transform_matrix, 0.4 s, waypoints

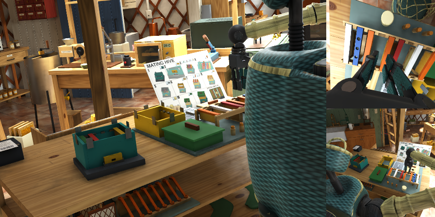R 611 -341 167, 0 1 -100, 6 100 1, 22. Base. Camera -737 1053 654, 78 -56 -28, -60 -79 -10
matrix: -0.998 0.059 0.000 0.611 0.059 0.998 0.013 -0.341 0.000 0.013 -1.000 0.167; gripper: 0.022
base: 0.000 0.000 0.000

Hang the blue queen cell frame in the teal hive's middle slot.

matrix: -0.999 0.047 0.003 0.604 0.047 0.999 0.004 -0.416 -0.003 0.004 -1.000 0.153
